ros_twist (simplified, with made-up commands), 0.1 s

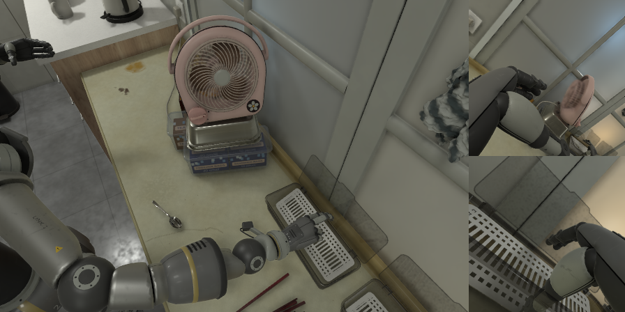R 498 -825 46, 51 -38 -77, 62 -46 64, 81, tips 12 -13 102, 20 89 104, 5 92 105, -8 35 53, -18 33 48. L 517 28 323, -22 -98 -1, -98 22 -2, 81, tips 13 10 103, 18 -89 104, 3 -89 105, -11 -90 102, -24 -88 86. Camera 134 -831 745, 54 33 -77, 46 -89 -5

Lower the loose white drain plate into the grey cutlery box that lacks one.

right_twist: {linear: {x: 0.002, y: 0.000, z: 0.008}, angular: {x: 0.00, y: 0.00, z: 0.00}}
right_gripper: {position: 0.081}
right_thumb: {thumb_x: 0.000, thumb_y: 0.000, thumb_z: 0.000}
right_index: {index_x: 0.000, index_y: 0.000, index_z: 0.000}
right_middle: {middle_x: 0.002, middle_y: -0.011, middle_z: 0.004}
right_ring: {ring_x: 0.000, ring_y: 0.000, ring_z: 0.000}
right_little: {little_x: 0.000, little_y: 0.000, little_z: 0.000}
left_twist: {linear: {x: 0.000, y: 0.000, z: 0.000}, angular: {x: 0.00, y: 0.00, z: 0.00}}
left_gripper: {position: 0.081}
left_thumb: {thumb_x: 0.000, thumb_y: 0.000, thumb_z: 0.000}
left_index: {index_x: 0.000, index_y: 0.000, index_z: 0.000}
left_middle: {middle_x: 0.000, middle_y: 0.000, middle_z: 0.000}
left_ring: {ring_x: 0.000, ring_y: 0.000, ring_z: 0.000}
left_little: {little_x: 0.000, little_y: 0.000, little_z: 0.000}
